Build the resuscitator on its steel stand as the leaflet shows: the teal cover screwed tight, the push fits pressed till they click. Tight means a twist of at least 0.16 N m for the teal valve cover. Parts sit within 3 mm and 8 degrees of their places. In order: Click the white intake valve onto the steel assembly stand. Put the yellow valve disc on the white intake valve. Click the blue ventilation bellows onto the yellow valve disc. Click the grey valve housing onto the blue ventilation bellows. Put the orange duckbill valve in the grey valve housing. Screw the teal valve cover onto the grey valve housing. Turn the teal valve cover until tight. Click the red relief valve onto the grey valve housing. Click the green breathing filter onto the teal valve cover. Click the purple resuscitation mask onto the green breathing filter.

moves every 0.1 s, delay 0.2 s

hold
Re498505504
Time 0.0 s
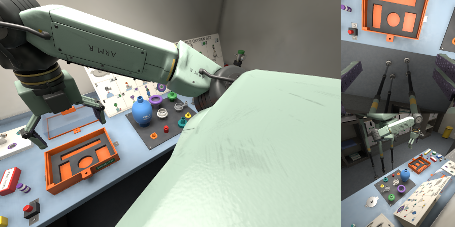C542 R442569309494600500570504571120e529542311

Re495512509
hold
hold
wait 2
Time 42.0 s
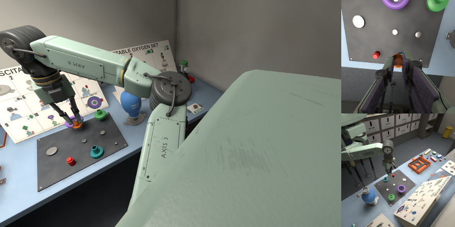C542 R419584344500600500575500566015e503551324

R530471534
R530471535501502499500
R532473536501503499500
R533477537
R533484538500502500500
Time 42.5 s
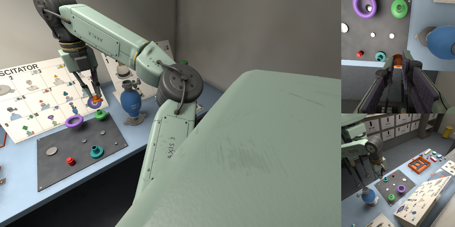C542 R435568362500600500578501562015e507544321

R533490538500502500500
R530495535501502499500
R527499530
R519502522
R512503515
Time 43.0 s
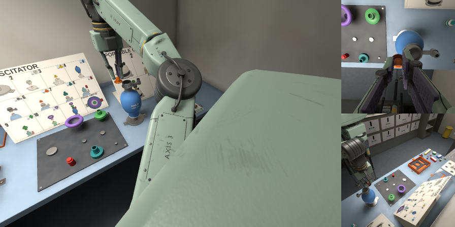C542 R452563381499600499580501560015e505542320

R506502508
hold
hold
hold
hold
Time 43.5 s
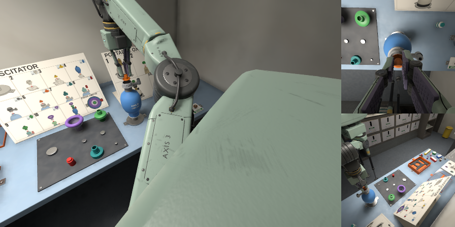C542 R455564385500600500580500560015e504542320

R500504499500501501500
R499508499
R500510499499501500500
R500508500
R500508500
R500507500
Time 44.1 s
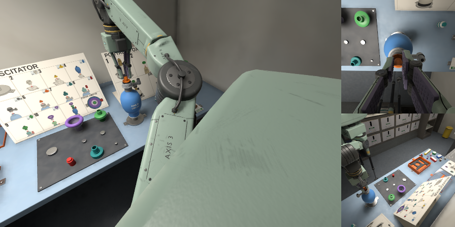C542 R455566384499600500581501559015e506544321

R500507500
R500506500
hold
R500501500
hold
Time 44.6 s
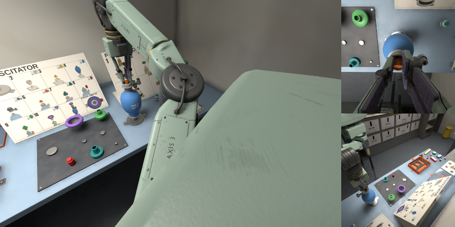C542 R455570384500600499581501559015e508546321

hold
R500500500500500500510
R500500500500500500509
hold
hold
R500495500500499500500
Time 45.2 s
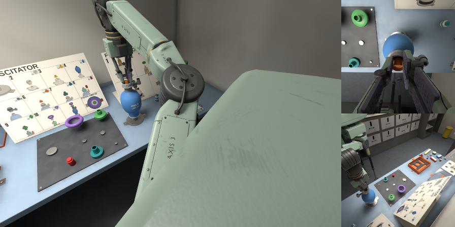C542 R455570384500600499581501559022e508546321

R500488499500498500500
R496484493500492500514
R490487483500483500500
R485496471500474500500
R481506462501466500500e518501496
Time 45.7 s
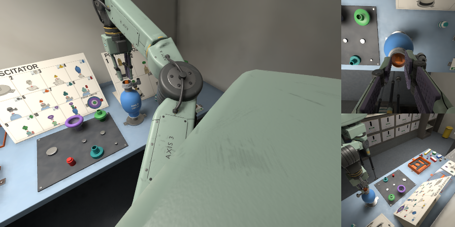C542 R454565382499600499576501565027e507543320

R479516459500463500500e520501494
R479522461499462500500e516506497
R481525465499462500500e513511500
R484527470499462501500e511507499
R486528473499461501500e509509501
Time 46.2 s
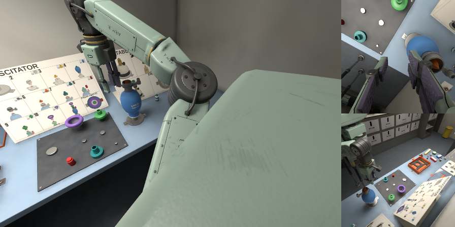C542 R445570365500600500530500595038e514544319

R487530473499460500500
R486533473499460500500e505513503
R485535473500461500500e504510502
R485537471500461500500e503515504
R485538471499463501500
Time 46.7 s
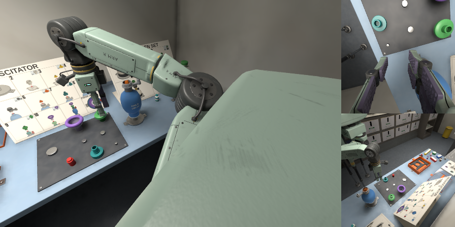C542 R437587349501600500454500589038e519551320

R485537473499467501500
R487531475500474500500
R489525479500480500500
R492519485500487500500
R496512491499493500500
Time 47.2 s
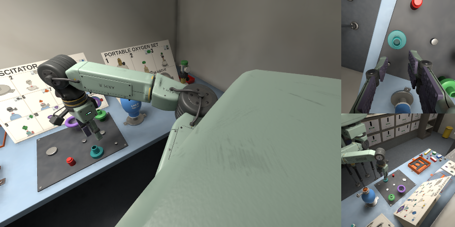C542 R429606335501600500413500549038e517561323

hold
hold
R499500500500500501500
hold
R500500500
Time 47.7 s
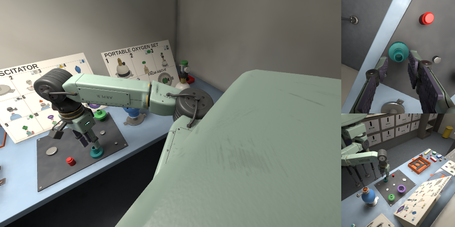C542 R428610331501600500408501540038e517563324

R500505500
R500515500
R499521500
R500519500
R500513499500500500474
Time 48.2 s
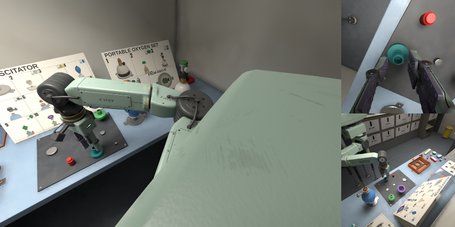C542 R428614331500600500408500540038e517564324

R500507499
hold
hold
R500500500
hold
